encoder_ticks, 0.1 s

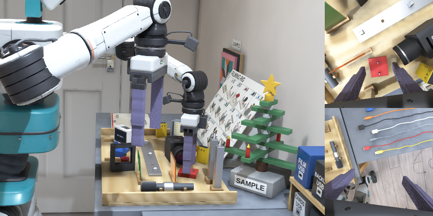R joints 132 82 -105 118 -72 111 -117, 330 -389 253, 0 0 -100, -42 -91 0, 128. L joints 94 -6 -111 55 -75 75 35, 523 -52 42, 0 0 -100, 40 91 0, 72. Torso joints 387. Base. Camera 168 -1322 535, 20 95 -24, 98 -19 5
3555,2982,849,3385,1229,3309,716,128,3112,1975,791,2675,1197,2900,2448,72,387,0,0,2048

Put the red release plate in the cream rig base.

3555,2982,849,3386,1230,3309,716,128,3097,1972,785,2669,1190,2890,2441,72,387,0,0,2048
